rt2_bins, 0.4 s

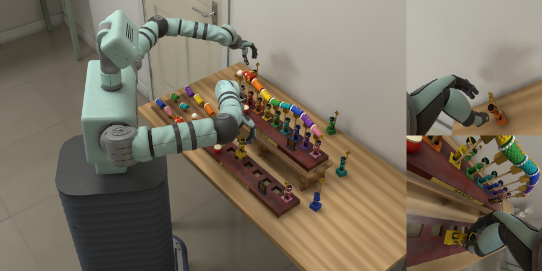R 458 16 142, -25 -27 -93, 95 -25 -18, 14, tips 14 27 104, 20 53 105, 6 54 105. L 581 540 144, 26 -13 -96, -69 -72 -9, 40, tips 13 -13 105, 20 -66 105, 5 -65 105. Base. Camera 196 -1314 1381, 7 74 -67, 99 -10 -2

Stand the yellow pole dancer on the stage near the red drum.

0 127 146 111 129 128 130 254 128 128 128 128 129 129 128 128 128 134 133 112 128 128 129 129 128 128 128 128 128 128 128 128 128 128 128 128
